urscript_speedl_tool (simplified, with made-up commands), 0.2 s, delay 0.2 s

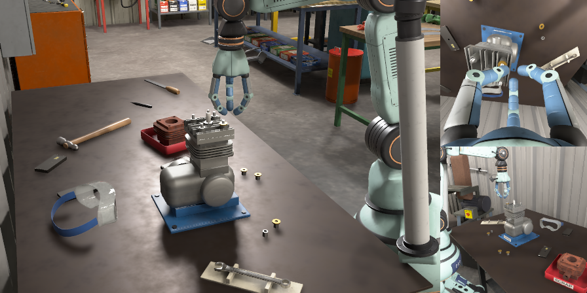R 23 415 1145, 0 100 1, 3 1 -100, 18, tips 0 -18 146, 15 8 146, -15 8 146. Base. Camera 711, 0 41 91, 100 0 0

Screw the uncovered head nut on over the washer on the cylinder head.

speedl(in_tool([0.068, 0.154, 0.135, -0.03, 0.01, -1.03]), a=5)
rq_move(216)
set_thumb([0.000, 0.000, 0.000])
set_index([0.000, 0.000, 0.000])
set_middle([0.000, 0.000, 0.000])
set_base([0.000, 0.000, 0.00])
